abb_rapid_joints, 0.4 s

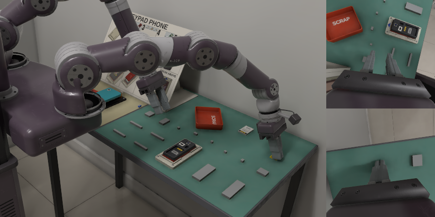R joints 30 81 -1 49 153 -43 76, 547 -546 17, 2 -37 -93, -100 -5 0, 2. L joints -36 52 2 103 88 22 49, 409 -167 84, 6 -52 -85, -99 -12 0, 33. Torso joints 721. Base. Camera -434 -908 715, 66 57 -49, 68 -74 4
T_ROB_R: MoveAbsJ [29.6,80.8,-1.4,48.7,152.9,-42.9,76.1], vmax, fine, tool0;
T_ROB_R: g_MoveTo 2.2;
T_ROB_L: MoveAbsJ [-35.7,51.6,1.6,103.5,88.1,22.5,49.5], vmax, fine, tool0;
T_ROB_L: g_MoveTo 33.2;
Set_torso [721.5];
Set_base [0.0,0.0,0.0];

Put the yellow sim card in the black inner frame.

T_ROB_R: MoveAbsJ [30.9,63.2,10.7,72.5,140.0,-23.1,79.2], vmax, fine, tool0;
T_ROB_R: g_MoveTo 6.1;
T_ROB_L: MoveAbsJ [-20.2,48.7,7.0,106.6,90.7,25.4,36.9], vmax, fine, tool0;
Set_torso [720.6];
